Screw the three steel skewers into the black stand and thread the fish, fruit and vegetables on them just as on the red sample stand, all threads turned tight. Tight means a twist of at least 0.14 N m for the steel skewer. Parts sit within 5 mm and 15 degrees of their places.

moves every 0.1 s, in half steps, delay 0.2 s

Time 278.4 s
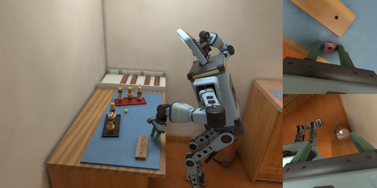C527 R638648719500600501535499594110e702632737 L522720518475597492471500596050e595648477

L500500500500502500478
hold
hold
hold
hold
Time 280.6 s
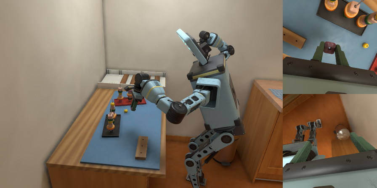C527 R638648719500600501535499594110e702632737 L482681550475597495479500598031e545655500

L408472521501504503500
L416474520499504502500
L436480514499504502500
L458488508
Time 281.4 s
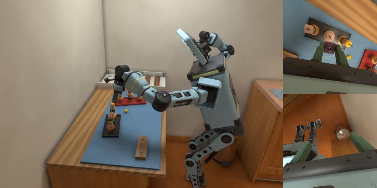C527 R638648719500600501535499594110e702632737 L457673556475597496483500599031e531650520

L482506497
L467512494
L471520497
L482526497
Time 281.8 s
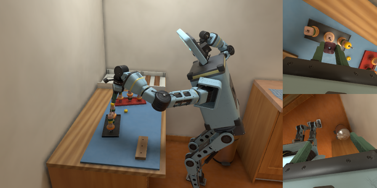C527 R638648719500600501535499594110e702632737 L453675555475597496483500599031e529650522

L491526499
L497522501
L500526500
L500538500
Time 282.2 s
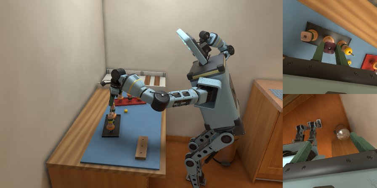C527 R638648719500600501535499594110e702632737 L451679555475597496483500599031e529652523

L500552500e506516487
L500560500
L500550500
L500534500
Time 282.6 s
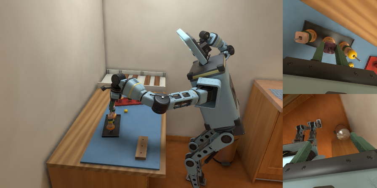C527 R638648719500600501535499594110e702632737 L451690555474597495483500599031e530656520

L500514500
L500506500500500500511
hold
hold
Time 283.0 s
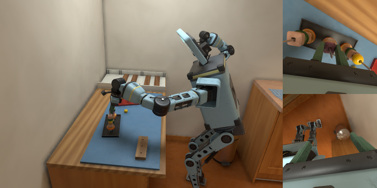C527 R638648719500600501535499594110e702632737 L451695555474597495483500599031e531658520

hold
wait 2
L515490503
L530480509501500503505
L538482522499500504500
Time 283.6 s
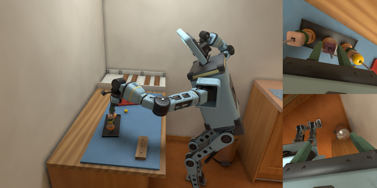C527 R638648719500600501535499594110e702632737 L451695555475597495483500599042e531658520

L541494539498500506500
L537514559498502513500
L531530578497502518500
L528538585498502520500
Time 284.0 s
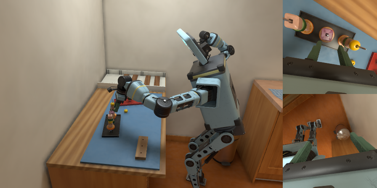C527 R638648719500600501535499594110e702632737 L460693563468595495484500599047e533659516

L526538589498502520500
L526540589498502520500
L526538586498502520500
L525534580498502520500e483520542
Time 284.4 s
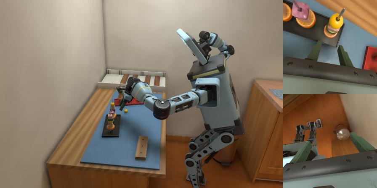C527 R638648719500600501535499594110e702632737 L466701582453588493485500599047e531665521

L523532572497502518500e483516542
L516524555498502513500
L509516536499500509500
L505506518
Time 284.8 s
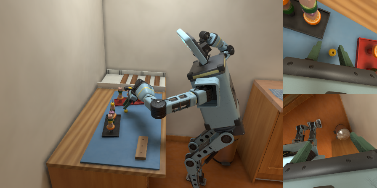C527 R638648719500600501535499594110e702632737 L470708597443582492487500599047e528668527

hold
hold
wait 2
L500512500
L502526501
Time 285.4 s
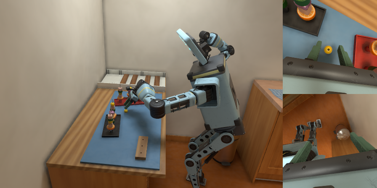C527 R638648719500600501535499594110e702632737 L471709600440580492486500599047e527669531

L502538501
L499542502
L500536500
L500526500
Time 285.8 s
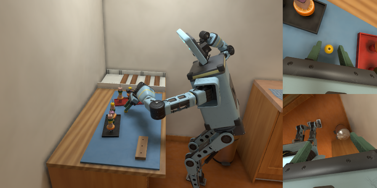C527 R638648719500600501535499594110e702632737 L471716600440580492486500599047e527673531

L500512500
L500504500
hold
L500500500500500500478
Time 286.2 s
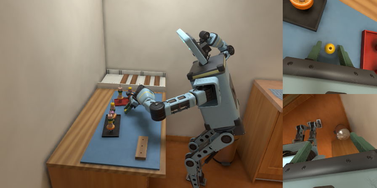C527 R638648719500600501535499594110e702632737 L471720600440580492486500599047e528674531

hold
hold
hold
hold
hold
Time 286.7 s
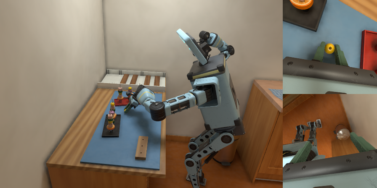C527 R638648719500600501535499594110e702632737 L471720600440580492486500599027e528674531

L499482497
L498460492
L492438473
L485426451e510458458
L481424433
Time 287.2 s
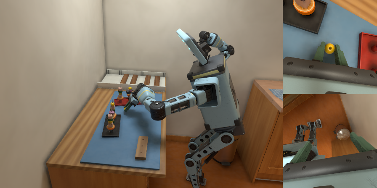C527 R638648719500600501535499594110e702632737 L470712598440580492486500599027e528671529

L479426422500498500500
L478428419
L477426421499498502500
L477428421
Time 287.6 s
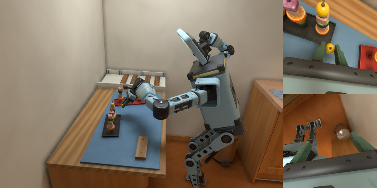C527 R638648719500600501535499594110e702632737 L466695582440580492486500599027e532663518

L477428421500498500500
L478432424500498500500
L480438430
L485452448500498500500
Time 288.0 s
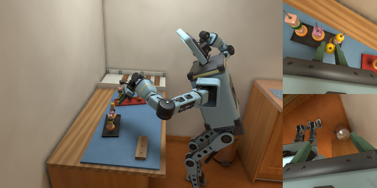C527 R638648719500600501535499594110e702632737 L461680564440580491484500599027e537657509

L490468466
L494484484
hold
L500500500
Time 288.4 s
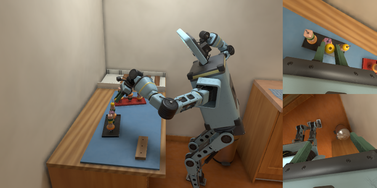C527 R638648719500600501535499594110e702632737 L459672556441580491484499599027e539655507

hold
L497500501
L482502497e497494505
L465506495
L457510495
L465518495
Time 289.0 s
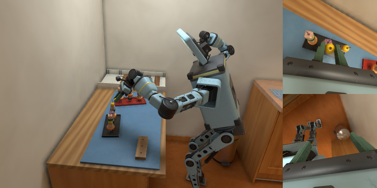C527 R638648719500600501535499594110e702632737 L456672555441580490483500599027e538654508

L479520495
L493522500
L499524502
L500528500
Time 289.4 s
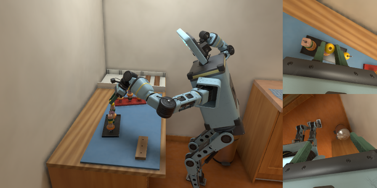C527 R638648719500600501535499594110e702632737 L450676555441580490483500599027e537656510

L500542500
L500554500
L500546500
L500532500
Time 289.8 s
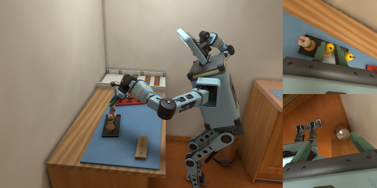C527 R638648719500600501535499594110e702632737 L450684555441580490483500599027e538659509

L500518500
L500506500500500500512
hold
hold
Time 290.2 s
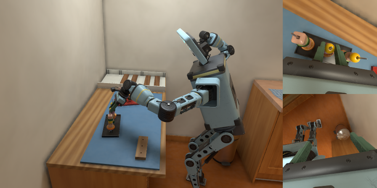C527 R638648719500600501535499594110e702632737 L450690555440580490483500599028e538660508

hold
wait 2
L516488501
L535474505500500500531
L557460506
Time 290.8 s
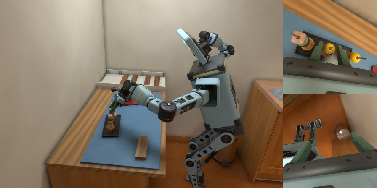C527 R638648719500600501535499594110e702632737 L450690555441580490483500599039e539660508

L574450505
L585444503
L588442503e524476473
L585444503498500499500e520476478
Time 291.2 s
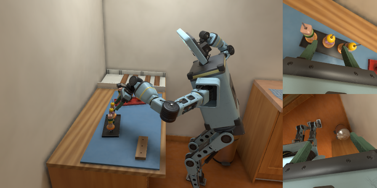C527 R638648719500600501535499594110e702632737 L464681556440580490483500599070e543657502

L578450503e517482483
L561460503
L540476501
L520488499
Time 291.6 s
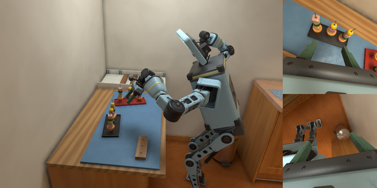C527 R638648719500600501535499594110e702632737 L481669557440579490484500599070e547653498

L506496499
hold
hold
hold
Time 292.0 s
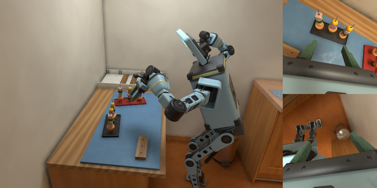C527 R638648719500600501535499594110e702632737 L485666557440580490483500599070e548652498

hold
hold
hold
hold
